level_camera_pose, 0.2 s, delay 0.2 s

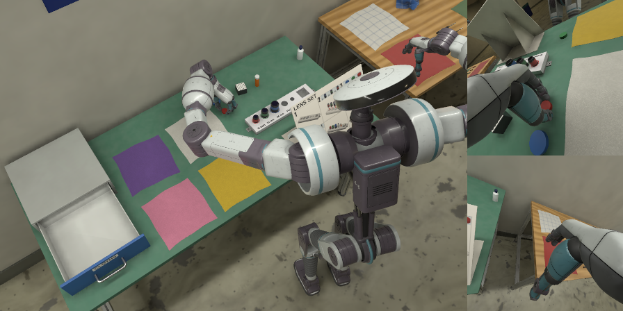R 745 1460 1403, 0 100 0, -14 0 99, 119, tips 21 -14 152, 30 130 154, 6 130 155. L -125 1721 1364, 0 100 0, -92 0 38, 24, tips 21 -32 154, 30 -77 155, 6 -77 155. Base. Camera 1742, -4 85 53, 100 5 0
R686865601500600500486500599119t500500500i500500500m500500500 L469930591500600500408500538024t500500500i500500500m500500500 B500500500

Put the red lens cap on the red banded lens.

L469931591500600500408500538007t502483495i499507497m500504498
